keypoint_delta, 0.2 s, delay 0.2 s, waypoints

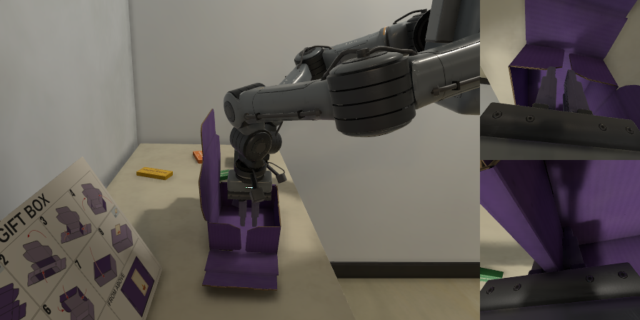R 6 488 1026, -38 93 3, -9 0 -100, 14. L 32 413 772, 2 98 20, -100 1 4, 16. Base. Camera 510, 1 33 94, 100 -3 0

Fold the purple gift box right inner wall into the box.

R501504501497500495498499504 L503483477501503480485500505 B500500500
